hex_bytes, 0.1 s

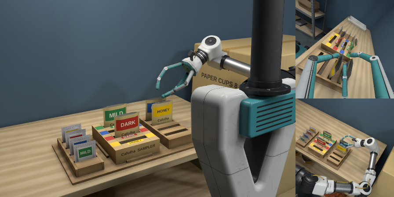R 60 361 1094, -72 56 -42, -50 0 87, 40, tips 0 -27 200, 23 13 199, -23 13 199. Camera 538, 0 33 94, 100 0 0

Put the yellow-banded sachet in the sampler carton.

78B801851800800800C57800800800800800800800800800
